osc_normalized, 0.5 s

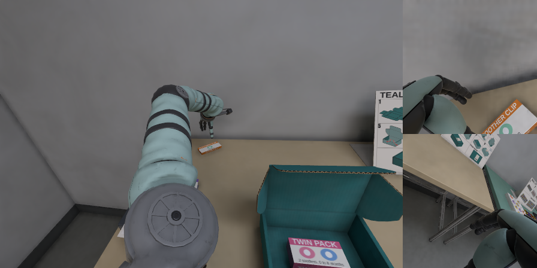R 430 -299 163, 0 0 -100, 90 43 0, 81, tips 13 -11 103, 18 89 104, 3 90 105. L 315 820 98, 0 0 -100, 10 -99 0, 72, tips 12 3 105, 18 -81 106, 4 -81 105. Base. Head 71 29. Camera 83 87 553, 23 83 -51, 94 -32 -11

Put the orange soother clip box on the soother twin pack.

[0.002, 0.000, -0.001, 0.000, 0.000, 0.000, -1.00, 0.000, 0.000, 0.000, 0.000, 0.000, 0.000, 0.000, 0.000, 0.000, 0.009, -0.001, -0.460, 0.005, 0.014, 0.002, -0.77, 0.000, 0.000, 0.000, 0.000, 0.000, 0.000, 0.000, 0.000, 0.000, 0.000, 0.000, 0.000, 0.000, 0.000]
